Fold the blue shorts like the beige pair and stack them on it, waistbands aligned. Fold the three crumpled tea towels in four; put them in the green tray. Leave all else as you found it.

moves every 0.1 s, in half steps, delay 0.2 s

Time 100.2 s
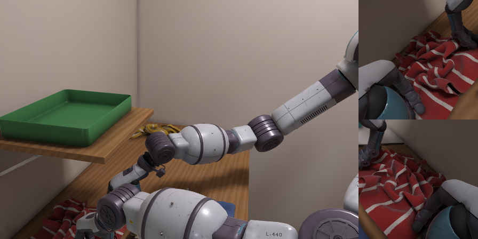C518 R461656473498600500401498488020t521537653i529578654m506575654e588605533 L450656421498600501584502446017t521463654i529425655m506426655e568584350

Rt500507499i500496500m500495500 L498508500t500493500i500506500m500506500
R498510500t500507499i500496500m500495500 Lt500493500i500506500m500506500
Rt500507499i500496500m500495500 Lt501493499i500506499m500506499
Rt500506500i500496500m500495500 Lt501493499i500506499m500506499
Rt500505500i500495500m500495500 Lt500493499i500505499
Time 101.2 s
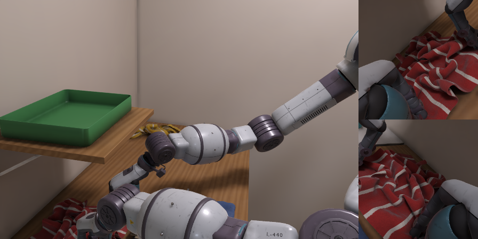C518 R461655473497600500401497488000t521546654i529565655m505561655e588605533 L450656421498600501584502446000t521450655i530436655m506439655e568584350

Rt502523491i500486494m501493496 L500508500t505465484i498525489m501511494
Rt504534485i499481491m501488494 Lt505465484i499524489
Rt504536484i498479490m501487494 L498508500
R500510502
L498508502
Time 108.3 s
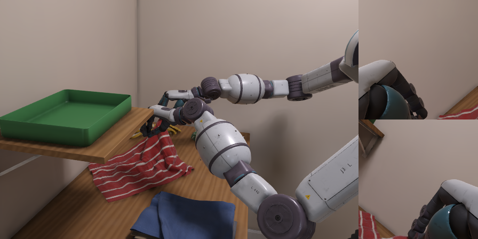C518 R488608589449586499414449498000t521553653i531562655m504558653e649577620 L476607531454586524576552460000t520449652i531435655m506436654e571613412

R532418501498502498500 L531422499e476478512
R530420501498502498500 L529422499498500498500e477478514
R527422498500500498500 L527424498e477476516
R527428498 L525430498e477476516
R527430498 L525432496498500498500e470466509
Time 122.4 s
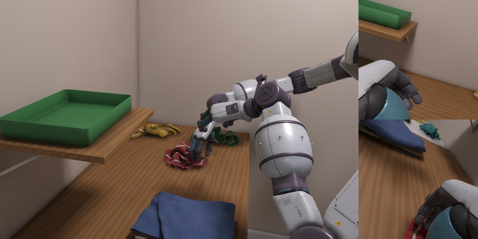C518 R534650571499600497436497423056t521520653i530596655m506596655e653571623 L536590512485571569598500521059t521482653i530402655m506403655e584619387

R498532500
R498526500
R500522500
R502516502t499501500
R502512502 L495502503
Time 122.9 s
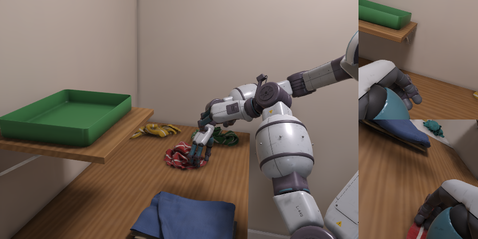C518 R533656570499600499438498422057t522519653i530596655m506596655e651574621 L536590512485571569598501521059t521482653i530402655m506403655e584618387

R502508502
R500506502498498502500t499502500
Rm501501500
R500506500t498501500
hold
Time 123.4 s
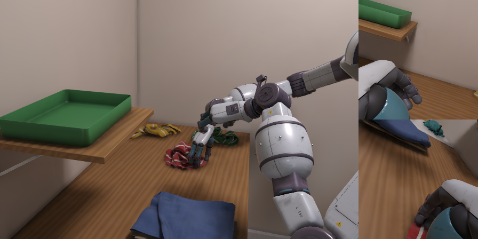C518 R533656570499600499438499422057t522519653i530596655m505596655e651574622 L536590512485571569598500521059t521482653i530402655m506403655e584619387

hold
Rt499502500i500498500m499498500
Rt499505500i500495500m499495500
hold
R500504500i500495500m500495500
Rt500504500i500495500m500495500
R500506500t500504500i500495500m500495500
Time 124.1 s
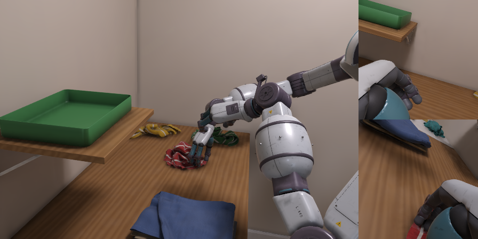C518 R533656571499600499438498422051t521521653i530592655m505593654e652574622 L536590512485571569598500521059t521482653i530402655m506403655e584619387

Rt500504500i500495500m500495500
Rt500505500i500495500m500495500
Rt500505500i500495500m500495500
Rt500505500i500495500m500495500
Rt500506500i500495500m500495500
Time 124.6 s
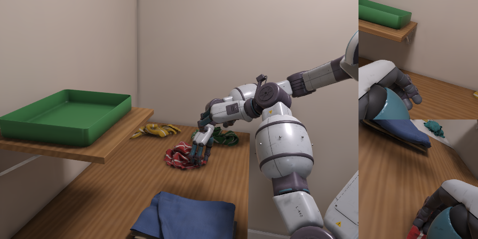C518 R533656571499600499438498421041t521524653i530585655m506585654e652574622 L536590512485571569598500521059t521482653i530402655m506403655e584619387

Rt500506500i500495500m500495500
Rt500506500i500495500m500495500
Rt500507500i500495500m500495500
Rt500507500i500495500m500495500
Rt501507500i500494500m500495500
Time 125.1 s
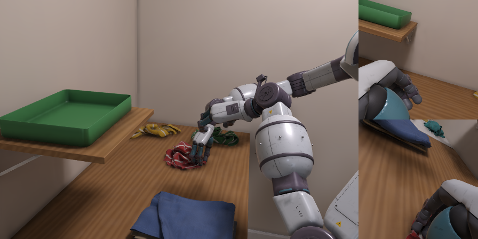C518 R533656571499600499438498421028t521529654i529577655m506578655e652574622 L536590512485571569598500521059t521482653i530402655m506403655e584619387

R500506498t501508500i500494500m500495500
Rt501508500i500494500m500495500
Rt500508500i500494500m500494500
R500506500t500508499i500494499m500494499
Rt500508499i500493499m500494500
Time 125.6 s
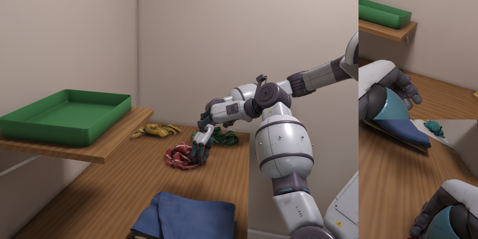C518 R533656571499600499438498421012t521537654i529568655m506570655e652574622 L536590512485571569598500521059t521482653i530402655m506403655e584619387

Rt500508499m500494500
Rt501506499i500497499m500499500
Rt501513497i500492497m501497498
Rt502519494i500489496m501495497
Rt502520494i499489496
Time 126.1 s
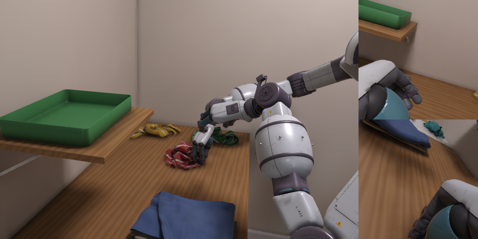C518 R533656571499600498438498421000t521542654i530563655m505563655e652574622 L536590512485571569598500521059t521482653i530402655m506403655e584619387

hold
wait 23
R500500500
R498490500
R498476502498502502500
R495466503
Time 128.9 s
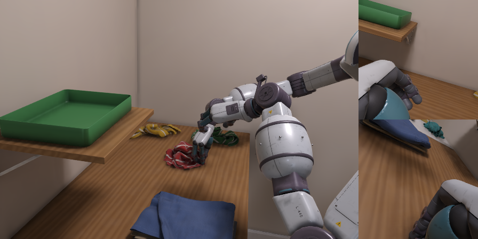C518 R533656571499600498438498421000t520544654i529561654m506561654e652574622 L536590512485571569598500521059t521482653i530402655m506403655e584619387

R495458503498502502500
R493450503498504502500
R493442505
R493436507498504502500
R491430507498504502500
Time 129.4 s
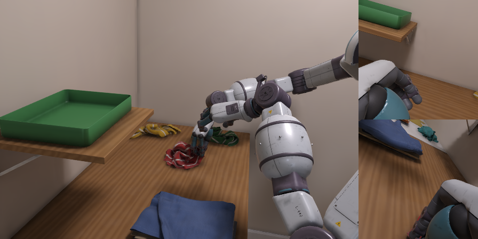C518 R532645571497600496436495423000t520544654i529561654m506561654e653570624 L536590512485571569598500521059t521482653i530402655m506403655e584619387

R489426506496504501500
R488424508495506503500e504466515
R488424508495510505500e508468515
R486422510495512505500e508472512
R486424510495512505500
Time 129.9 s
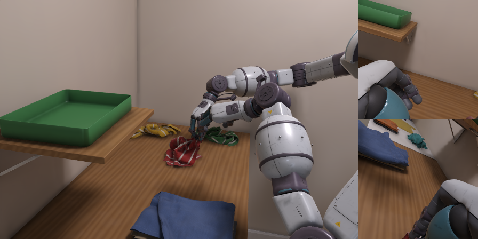C518 R529626573494600494433492426000t520544654i529561654m506561654e654563627 L536590512485571569598500521059t521482653i530402655m506403655e584619387

R484420510495512505500
R484428510495510503500
R482424511495510505500
R482424511495512505500
R484424510495512505500
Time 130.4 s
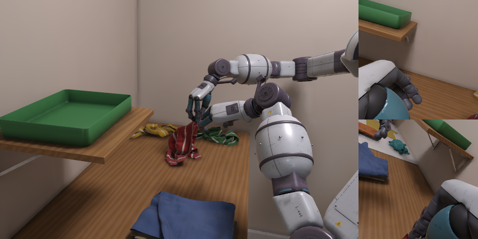C518 R524605575489599491426486434000t520544654i529561654m506561654e656557629 L536590512485571569598500521059t521482653i530402655m506403655e584619387

R486424510497512506500
R486424510497512506500e499472508
R486422510495510505500m500498499
R487422508495510505500
R489422506495512505500
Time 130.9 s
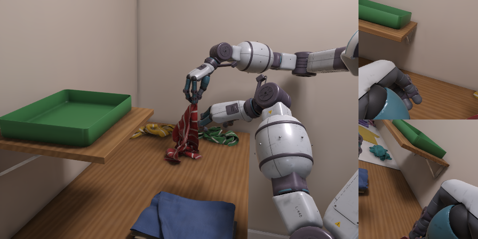C518 R520585578483598489420480443000t519546654i529561654m506559653e656551631 L536590512485571569598500521059t521482653i530402655m506403655e584619387

R491424507497512506500
R491424507497512506500
R491422505497512504500
R493422505497512504500
R493422505499510504500
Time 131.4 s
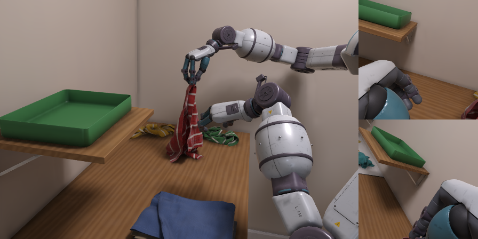C518 R517564580478597487416474453000t519546654i529561654m506558653e655546632 L536590512485571569598500521059t521482653i530402655m506403655e584619387

R493422505499510506500e489476502
R493420503499512506500
R495422503497512504500
R495426503497512504500
R495434503499510504500t504517495
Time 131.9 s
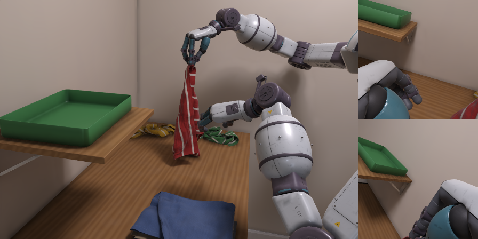C518 R515543581472595488412470462000t519546654i529561654m506558653e652541632 L536590512485571569598500521059t521482653i530402655m506403655e584619387

R495440503499508504500
R498446502499508504500
R498454502499508504500
R498462500500506502500
R498472500500504502500
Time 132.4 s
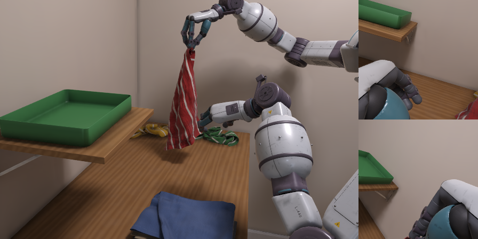C518 R514527582468594490411467470000t519546654i529562655m506558653e648537632 L536590512485571569598500521059t521482653i530402655m506403655e584619387

R498480500
R500488502500502500500
hold
hold
hold
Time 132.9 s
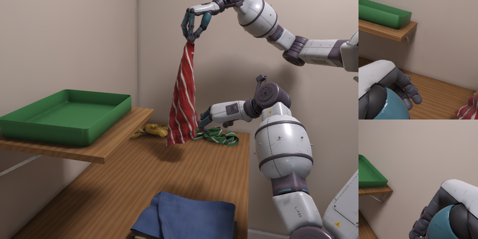C518 R513521582467594490410466473000t519546654i529562655m506558653e645536632 L536590512485571569598500521059t521482653i530402655m506403655e584619387

hold
hold
hold
hold
hold
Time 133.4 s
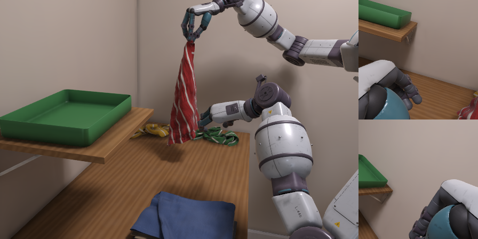C518 R513521582467594490410466473000t519546654i529562655m506558653e645536632 L536590512485571569598500521059t521482653i530402655m506403655e584619387

hold
hold
hold
hold
hold
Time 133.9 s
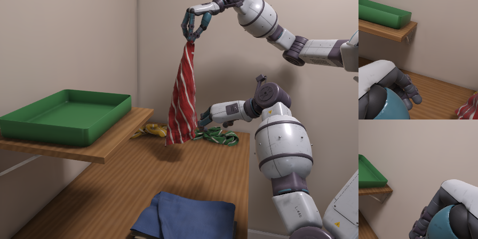C518 R513521582467594490410466473000t519546654i529562655m506558653e645536632 L536590512485571569598500521059t521482653i530402655m506403655e584619387

hold
hold
hold
hold
hold
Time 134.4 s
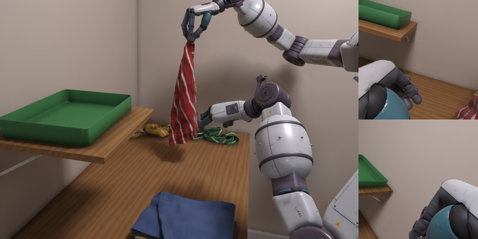C518 R513521582467594490410466473000t519546654i529562655m506558653e645536632 L536590512485571569598500521059t521482653i530402655m506403655e584619387

hold
hold
hold
hold
hold
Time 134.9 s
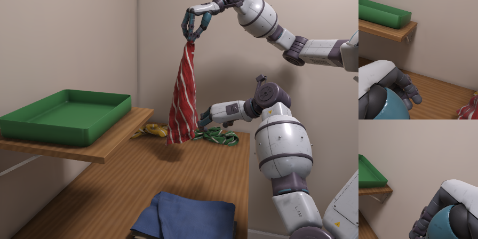C518 R513521582467594490410466473000t519546654i529562655m506558653e645536632 L536590512485571569598500521059t521482653i530402655m506403655e584619387

hold
hold
hold
hold
hold
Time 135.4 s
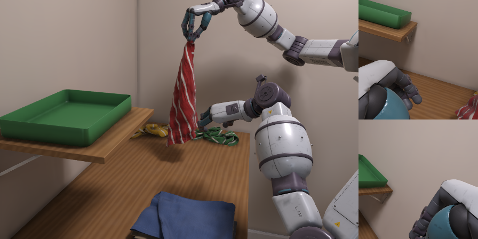C518 R513521582467594490410466473000t519546654i529562655m506558653e645536632 L536590512485571569598500521059t521482653i530402655m506403655e584619387

hold
hold
hold
hold
hold
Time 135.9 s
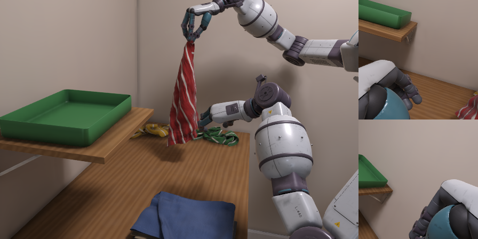C518 R513521582467594490410466473000t519546654i529562655m506558653e645536632 L536590512485571569598500521059t521482653i530402655m506403655e584619387

hold
hold
hold
hold
hold
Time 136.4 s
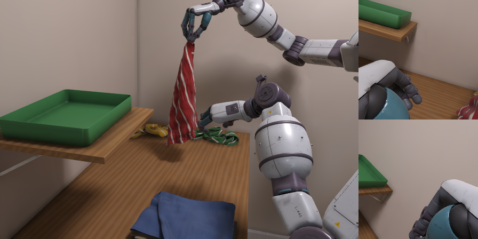C518 R513521582467594490410466473000t519546654i529562655m506558653e645536632 L536590512485571569598500521059t521482653i530402655m506403655e584619387

hold
hold
hold
hold
hold
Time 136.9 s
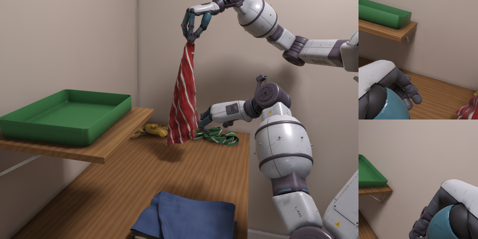C518 R513521582467594490410466473000t519546654i529562655m506558653e645536632 L536590512485571569598500521059t521482653i530402655m506403655e584619387

hold
hold
hold
hold
hold
